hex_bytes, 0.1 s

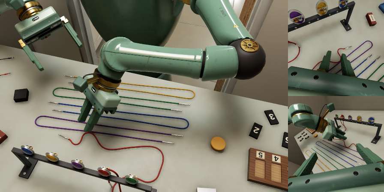R -230 508 511, 58 45 -69, -80 13 -59, 110. L -155 606 357, -45 79 -41, -57 9 81, 28. Camera 699, 0 81 59, 100 0 0

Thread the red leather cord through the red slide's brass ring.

8008008008008008000007DA84F87E8067FB79ABF0
